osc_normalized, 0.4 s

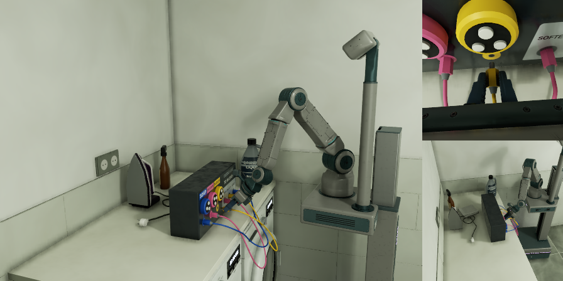R 451 363 66, 69 10 -72, 15 -99 0, 20. Base. Camera -275 1765 698, 49 -85 -20, -87 -49 -2

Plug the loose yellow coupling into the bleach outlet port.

[0.106, 0.010, 0.000, 0.013, 0.000, -0.001, 1.00, 0.000, 0.000, 0.000]
